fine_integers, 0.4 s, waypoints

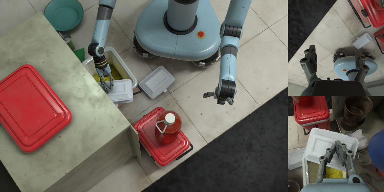R 501 -305 308, 59 35 -73, 55 -83 5, 0. L 499 241 441, -13 1 -99, 0 -100 -1, 104. Camera 1057 -2 2059, -30 -6 -95, -18 98 -1
50120,-30524,30768,-26453,-8219,-10708,0,49930,24127,44147,-31296,-1,2030,10400

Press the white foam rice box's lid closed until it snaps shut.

51193,-30226,29205,-26488,-8197,-10702,0,49927,24119,44138,-31302,0,2036,10400
